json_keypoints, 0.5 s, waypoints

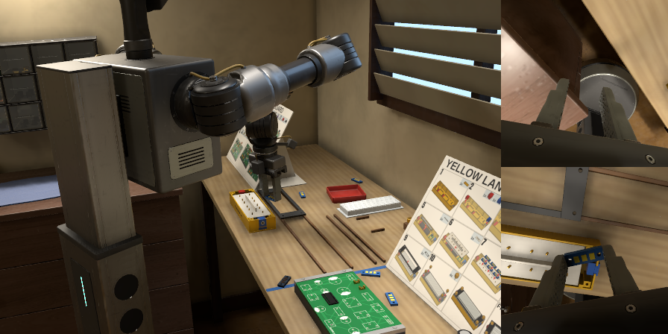R 373 -83 867, 8 -3 -100, -7 -100 3, 43. L 369 304 881, 0 0 -100, 21 -98 0, 37. Base. Camera -565 -1069 1415, 62 71 -32, 74 -67 -6
{"right": {"points": [363.5, -79.4, 987.0, 374.8, -52.1, 866.5, 370.3, -114.8, 868.3]}, "left": {"points": [368.4, 303.9, 1001.2, 374.7, 275.8, 881.2, 362.7, 331.7, 881.1]}, "base": [0.0, 0.0, 0.000]}

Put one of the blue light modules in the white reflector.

{"right": {"points": [338.9, -27.5, 961.0, 351.4, -3.1, 841.2, 327.5, -50.7, 840.9]}, "left": {"points": [368.3, 303.8, 1001.2, 374.7, 275.6, 881.3, 362.6, 331.6, 881.1]}}
